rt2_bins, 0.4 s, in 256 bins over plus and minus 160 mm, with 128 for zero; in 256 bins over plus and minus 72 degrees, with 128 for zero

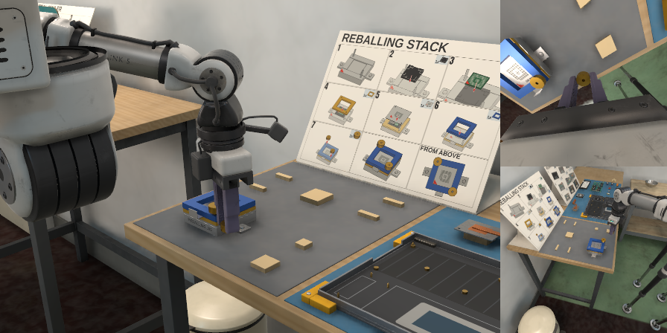R 491 184 62, 0 0 -100, 0 -100 0, 24. Base. Camera 189 -650 471, 36 87 -34, 92 -40 -5

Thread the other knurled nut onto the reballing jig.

0 137 155 149 128 128 182 254 128 128 128
